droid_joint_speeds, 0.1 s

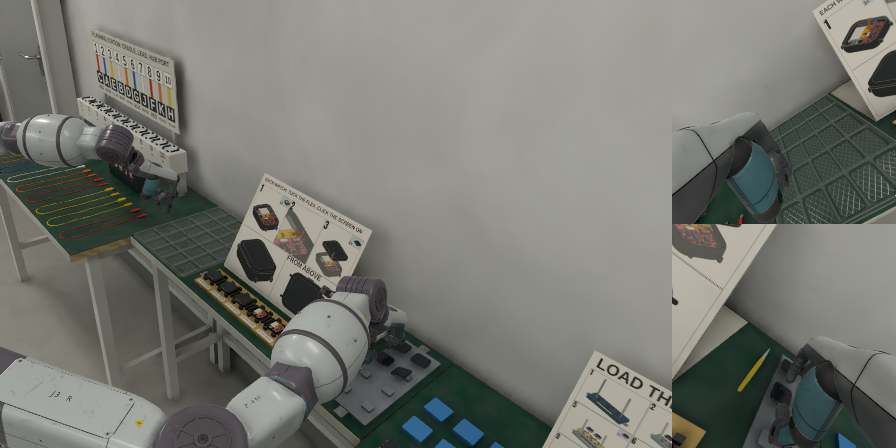R joints 110 50 -76 81 64 -58 23, 932 -330 37, 0 -6 -100, 98 20 -1, 22, tips 25 28 133, 25 87 135, 8 54 93. L joints 96 82 -59 123 58 -71 56, 668 431 117, 0 0 -100, -98 -21 0, 0, tips 30 -54 100, 26 -60 154, 8 -54 93. Torso joints 290. Base. Camera 303 -979 868, 51 71 -49, 83 -55 8

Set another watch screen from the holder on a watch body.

[0.00, -0.01, 0.01, -0.03, 0.00, 0.01, -0.02, 0.81, 0.000, 0.000, 0.000, 0.000, 0.000, 0.000, 0.000, 0.000, 0.000, 0.00, 0.00, 0.00, 0.00, 0.00, 0.00, 0.00, 1.00, 0.000, 0.000, 0.000, 0.000, 0.000, 0.000, 0.000, 0.000, 0.000, 0.000, 0.000, 0.000, 0.00]
